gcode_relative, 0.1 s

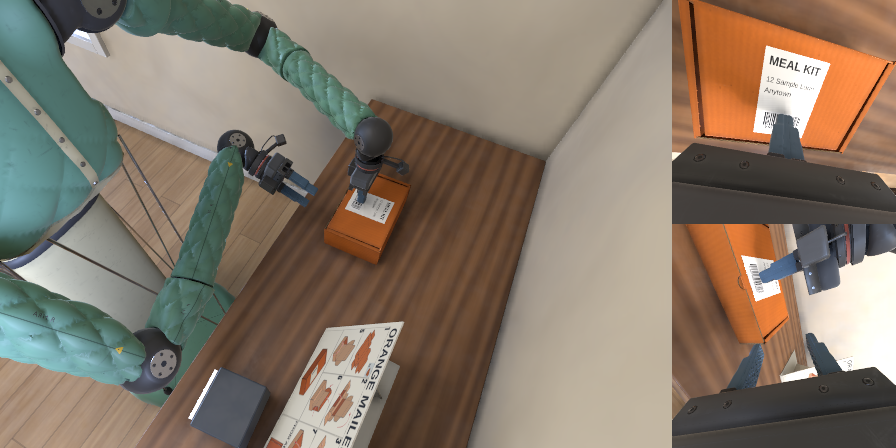R 440 351 1009, 93 5 -38, 38 2 93, 60. L 547 451 952, 1 -10 -99, 5 -99 10, 0. Base. Camera 748 -140 1801, -22 48 -85, 88 46 3

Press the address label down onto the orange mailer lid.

T1 G91 G1 X-0.3 Y-0.2 Z0.2
T2 G91 G1 X-1.4 Y0.0 Z-2.4
